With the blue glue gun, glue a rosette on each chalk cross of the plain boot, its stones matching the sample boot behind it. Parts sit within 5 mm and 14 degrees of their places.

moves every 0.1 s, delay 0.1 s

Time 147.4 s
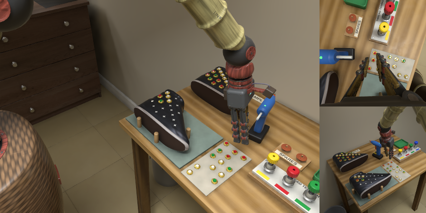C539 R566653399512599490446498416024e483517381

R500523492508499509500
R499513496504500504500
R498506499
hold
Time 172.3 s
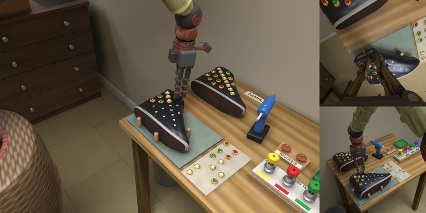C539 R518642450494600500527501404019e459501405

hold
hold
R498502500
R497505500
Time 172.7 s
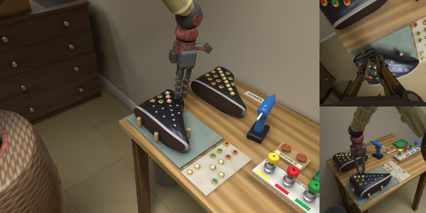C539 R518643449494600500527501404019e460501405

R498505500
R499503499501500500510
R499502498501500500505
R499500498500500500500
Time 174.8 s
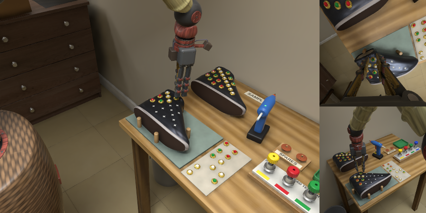C539 R520638449498600499524500403024e457498404

R533497493496514482540
R539500491495516478540
R542499490495517475536
R543499490495518474500
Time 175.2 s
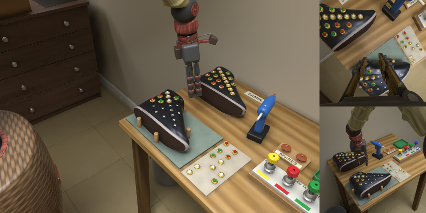C539 R535638446524597490502489401049e456499407

R543499491495518474500
R543500490495518474500
R543500490495518474500
R543501489495517474500
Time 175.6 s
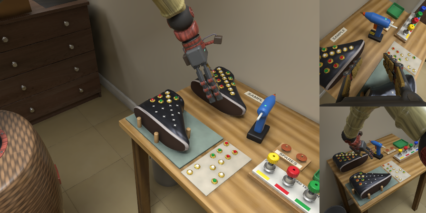C539 R554638442552581472471486405072e459510414

R542504487495517474500
R538509484495516475500
R533514483495514478500
R523515485497511484500
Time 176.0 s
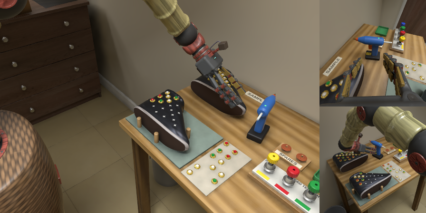C539 R571641437567556452445494417072e467532421

R514511488498507489500
R506504493
hold
R499498498
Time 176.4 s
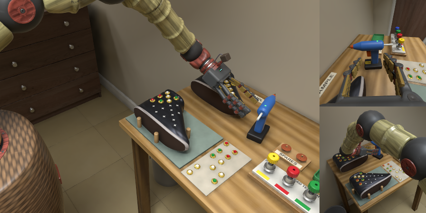C539 R577645433569546444438500422072e469541422

hold
hold
hold
R500499498
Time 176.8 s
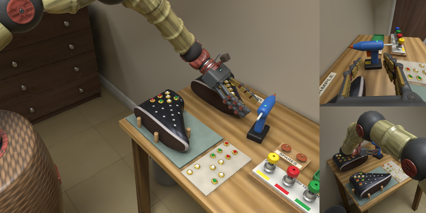C539 R577645433570546444438500422072e469541422

hold
hold
hold
R505502493500499500500
R512506486500498499500
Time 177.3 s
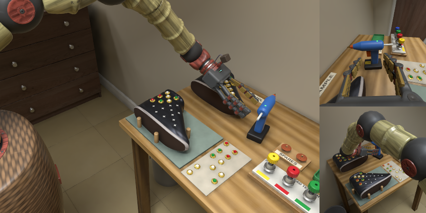C539 R578646432570545445438500421072e470542422

R518510481500497499500
R519510481501497500471
R517509484
R514506488
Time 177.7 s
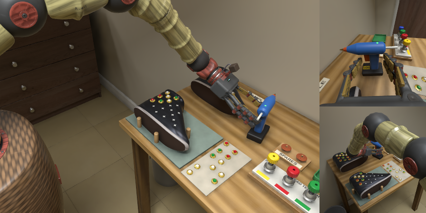C539 R586651425572546447441500419072e474546417

R507503493
hold
hold
hold
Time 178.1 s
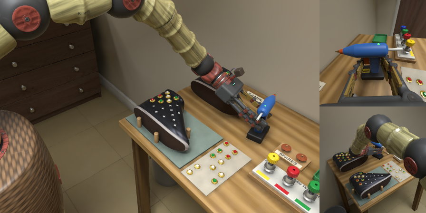C539 R588652424572546448441500419047e475547416

R499499498
hold
hold
R498490498499500501500
R496479498498500501500
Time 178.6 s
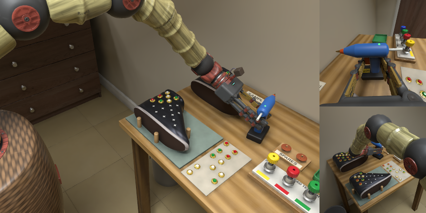C539 R587652423572546447441499419046e475546416

R493461499496499502500
R486451499493499505500
R473451499489498508500
R459459498485497511500
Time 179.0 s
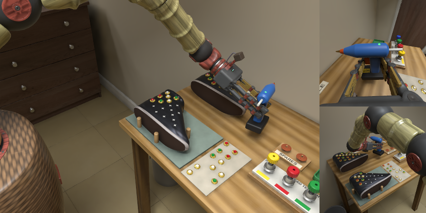C539 R581634423570545444444486418046e470530415

R447472498481496513500
R439482498479496514500
R436488497479496514500
R436490497479497514500
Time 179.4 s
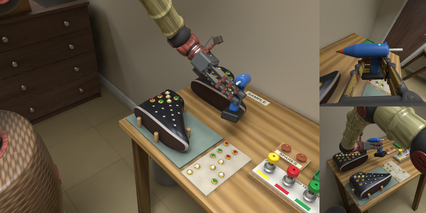C539 R556626423565542437456453424046e459518419

R435490497479497515500
R435489497479496515500
R435490497479496515500
R435492497479497515500
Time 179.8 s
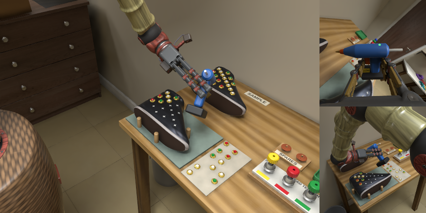C539 R528622423561535429475424441046e446511425

R435497497479497514500
R436501497480497513500
R442506497483497512500
R451508498486498510500
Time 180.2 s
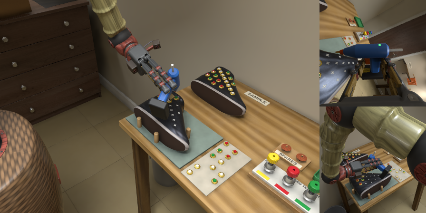C539 R501623423559526424494407464046e434511433

R464508497490499507500
R478506498494499505500
R490504498497500503500
R496502498
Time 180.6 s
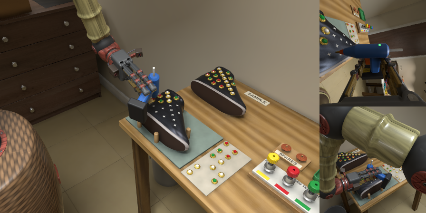C539 R490626423559523422502404473046e430514437

R499501498
hold
hold
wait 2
R500500496
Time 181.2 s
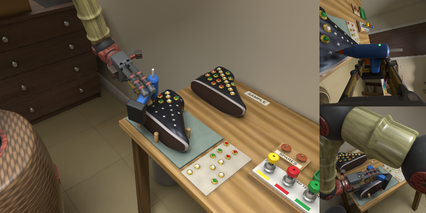C539 R490627423558523422502404473046e430515438

R501502494499500500490
R501502495
hold
hold
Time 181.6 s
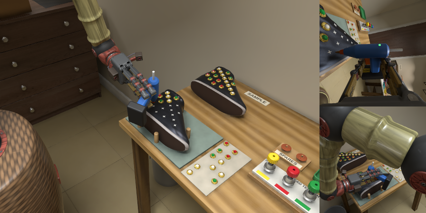C539 R490628421558522422502403474046e430516438

R499497499500499500490
R499498499500499500490
R500498499500500500490
R500498499500500500490
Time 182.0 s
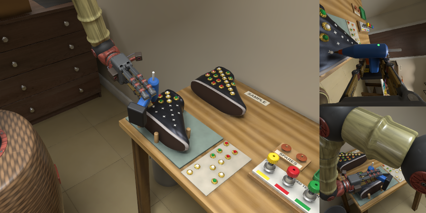C539 R490628421559522422502404474038e430516438

R500498498500500500490
hold
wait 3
R499497499
hold
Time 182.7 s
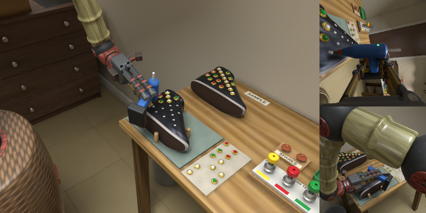C539 R490628421559523422502404474038e430516438

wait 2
R500497499500500500510
R500496499500500500505
R499494499
R499491499
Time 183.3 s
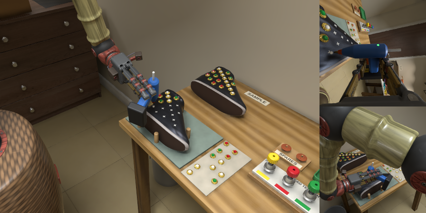C539 R490627421559523422502404473038e430515437

R500488499
R502486498
R515487499504501497500
R532488501508503494500
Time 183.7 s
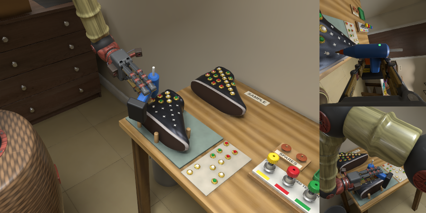C539 R491623421559523423502404473046e431511435

R549490502513504490500
R561493501517504487500
R566497502519504485500
R567501502520505484500
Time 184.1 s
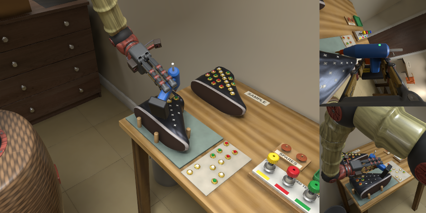C539 R514620422558530424484413453046e443511428

R567505503521505484500
R568507503522504483500
R568508503522504483500
R568508503522504483500
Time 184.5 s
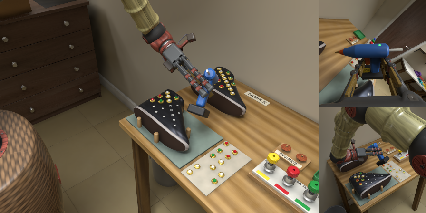C539 R544624423560538430460438432046e456518422

R568508503522504483500
R566510503522504484500
R559519502521504485500
R549530502519503486500
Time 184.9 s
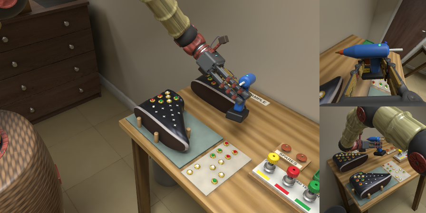C539 R574629424565544438443474422046e468530417

R533541502514502488500
R518545501510501492500
R507538500506500495500
R502524500503500497520
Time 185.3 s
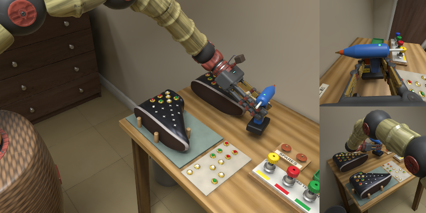C539 R587647425569545443437497422046e474547417

R499510500
hold
hold
hold
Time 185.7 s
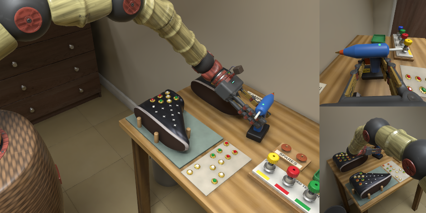C539 R587652425570545444437500422046e475550417

hold
hold
hold
hold
R499499498
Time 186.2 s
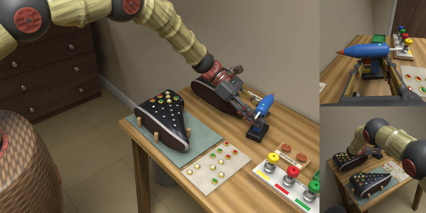C539 R587652425570545444437500422053e475550418

hold
hold
hold
hold
R492494504
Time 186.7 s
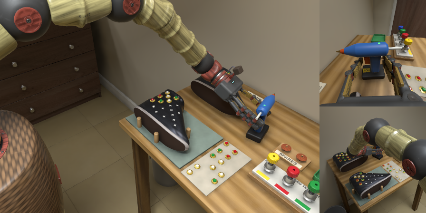C539 R587652425570545444437500422066e475550417

R484488510
R476482516501500500500
R470481518502501501460
R472486509505503504460
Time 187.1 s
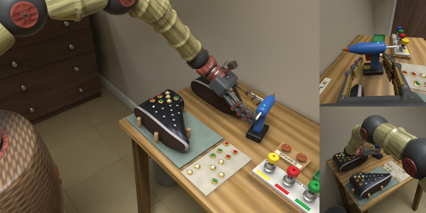C539 R579647431570545445438500422066e469542421

R476493496509506507460
R479501480514509510500
R478506471518511513500
R476507466521513515462
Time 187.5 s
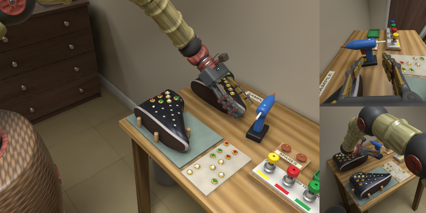C539 R569646428559561447430505429058e468529415

R474507465523514516500
R473507465523514517500
R474507465523514517500
R475508465523514517500
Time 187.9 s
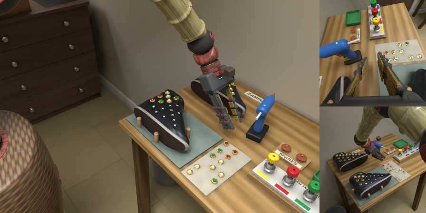C539 R557650414533587462416508446025e470514399

R475510465523514516500
R477515469521513515500
R481520474519511513500
R487521482514508509500
